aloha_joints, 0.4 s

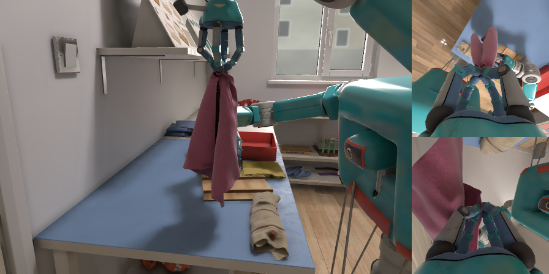R joints 68 46 -55 96 142 -56 -117, 423 -4 161, -35 90 -26, -73 -9 68, 0, tips 0 -4 124, 8 0 126, 0 8 127, -7 0 126. L joints 134 35 -86 65 -51 104 53, 453 48 368, 0 1 -100, 99 -13 0, 4, tips 0 8 119, 8 0 120, 0 -9 120, -8 0 120. Torso joints 296. Base. Camera 405 646 371, 12 -96 -24, -99 -13 0
[2.342, 0.619, -1.499, 1.135, -0.896, 1.818, 0.929, 0.03, 0.000, 0.008, 0.119, 0.008, 0.000, 0.120, 0.000, -0.009, 0.120, -0.008, 0.000, 0.120, 1.181, 0.795, -0.968, 1.669, 2.482, -0.974, -2.034, 0.00, 0.000, -0.004, 0.124, 0.008, 0.000, 0.126, 0.000, 0.008, 0.127, -0.007, 0.000, 0.126, 0.296, 0.000, 0.000, 0.000]

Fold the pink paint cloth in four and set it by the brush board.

[2.342, 0.619, -1.499, 1.135, -0.896, 1.818, 0.928, 0.00, 0.000, -0.004, 0.111, -0.015, 0.000, 0.103, 0.000, 0.014, 0.104, 0.014, 0.000, 0.104, 1.181, 0.795, -0.968, 1.668, 2.482, -0.974, -2.033, 0.00, 0.000, 0.020, 0.106, -0.029, 0.000, 0.094, 0.000, -0.031, 0.095, 0.028, 0.000, 0.094, 0.296, 0.000, 0.000, 0.000]
